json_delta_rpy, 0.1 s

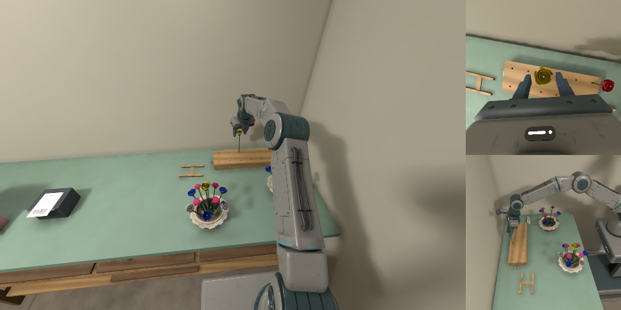R 805 28 175, 34 9 -94, 26 -96 0, 50. Base. Camera 7 142 736, 74 -7 -67, -10 -100 0

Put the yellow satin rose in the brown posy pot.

{"arm": {"position": {"x": -0.4, "y": -0.1, "z": -0.1}, "grip": 0.30}}
